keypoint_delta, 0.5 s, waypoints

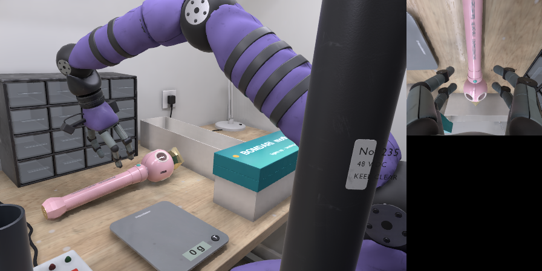R -219 271 700, 24 94 25, -73 0 68, 71, tips 18 -44 147, 18 43 147, -18 43 147, -18 -44 146. Camera 1192, 2 28 96, 100 -5 0

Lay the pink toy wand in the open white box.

R495503495503502499495501504t500501500i500500499m500500499r500500500
